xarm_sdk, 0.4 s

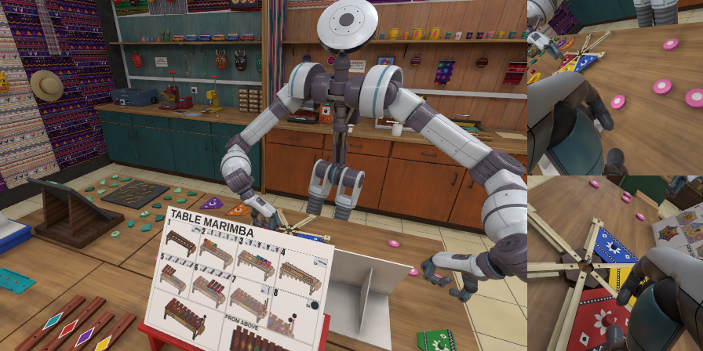R 527 -19 837, -1 3 -100, -19 98 3, 18, tips 24 31 134, 26 83 135, 9 56 86. L 464 614 902, 0 -1 -100, 18 98 -1, 16, tips 24 -32 133, 26 -83 135, 9 -54 93. Base. Camera 1234 590 1536, -68 -60 -43, -66 75 1
right.set_servo_cartesian([527.1, -18.9, 836.9, 178.4, -0.4, -169.1])
right.set_gripper_position(126)
right.move_thumb(23.9, 31.4, 133.8)
right.move_index(25.6, 83.2, 134.9)
right.move_middle(9.0, 55.6, 85.8)
left.set_servo_cartesian([463.8, 613.8, 902.4, -179.3, 0.2, 169.4])
left.set_gripper_position(115)
left.move_thumb(24.0, -32.3, 133.2)
left.move_index(25.6, -83.3, 134.8)
left.move_middle(8.9, -54.3, 92.6)
base.move(0.0, 0.0, 0.0)

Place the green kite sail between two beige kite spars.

right.set_servo_cartesian([544.1, -40.9, 900.7, 178.7, -0.1, -175.5])
right.set_gripper_position(118)
right.move_thumb(23.9, 32.5, 133.2)
right.move_index(25.2, 83.3, 134.8)
right.move_middle(9.0, 54.3, 92.8)
left.set_servo_cartesian([523.9, 638.1, 875.1, -179.9, -0.5, 157.2])
left.set_gripper_position(114)
left.move_thumb(23.9, -32.3, 133.2)
left.move_index(25.5, -84.2, 135.3)
left.move_middle(9.1, -54.3, 92.9)
